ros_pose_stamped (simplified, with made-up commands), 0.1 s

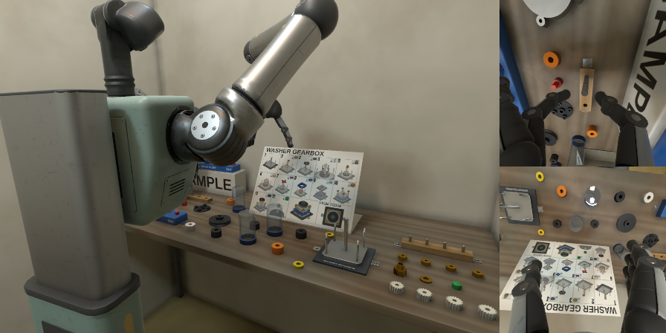R 472 -218 1144, 0 0 -100, 0 100 0, 126, tips 0 -75 145, 23 74 147, 0 74 147, -23 74 147. L 671 258 938, -8 2 -100, 97 -22 -9, 38, tips 0 28 145, 23 -103 129, 0 -27 146, -23 -102 129. Base. Camera -473 -539 1291, 90 38 -22, 38 -92 -3
right_pose: {position: {x: 0.4722, y: -0.2175, z: 1.1440}, orientation: {x: 0.000, y: -1.000, z: 0.000, w: 0.001}}
right_gripper: {position: 0.1261}
right_thumb: {thumb_x: 0.0000, thumb_y: -0.0753, thumb_z: 0.1451}
right_index: {index_x: 0.0230, index_y: 0.0737, index_z: 0.1467}
right_middle: {middle_x: 0.0000, middle_y: 0.0737, middle_z: 0.1467}
right_ring: {ring_x: -0.0230, ring_y: 0.0737, ring_z: 0.1467}
left_pose: {position: {x: 0.6709, y: 0.2579, z: 0.9384}, orientation: {x: -0.779, y: -0.625, z: 0.027, w: 0.034}}
left_gripper: {position: 0.0376}
left_thumb: {thumb_x: 0.0000, thumb_y: 0.0283, thumb_z: 0.1449}
left_index: {index_x: 0.0230, index_y: -0.1026, index_z: 0.1288}
left_middle: {middle_x: 0.0000, middle_y: -0.0269, middle_z: 0.1463}
left_ring: {ring_x: -0.0230, ring_y: -0.1024, ring_z: 0.1291}
base: {forward: 0.0000, left: 0.0000, turn_left: 0.000}

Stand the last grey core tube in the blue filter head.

right_pose: {position: {x: 0.4723, y: -0.2176, z: 1.1438}, orientation: {x: -0.001, y: -1.000, z: 0.000, w: 0.001}}
right_index: {index_x: 0.0230, index_y: 0.0736, index_z: 0.1468}
right_middle: {middle_x: 0.0000, middle_y: 0.0736, middle_z: 0.1468}
right_ring: {ring_x: -0.0230, ring_y: 0.0736, ring_z: 0.1468}
left_pose: {position: {x: 0.6711, y: 0.2563, z: 0.9212}, orientation: {x: -0.779, y: -0.625, z: 0.027, w: 0.035}}
left_gripper: {position: 0.0290}
left_thumb: {thumb_x: 0.0000, thumb_y: 0.0233, thumb_z: 0.1449}
left_index: {index_x: 0.0230, index_y: -0.1023, index_z: 0.1291}
left_middle: {middle_x: 0.0000, middle_y: -0.0229, middle_z: 0.1463}
left_ring: {ring_x: -0.0230, ring_y: -0.1021, ring_z: 0.1292}
base: {forward: 0.0000, left: -0.0001, turn_left: 0.000}
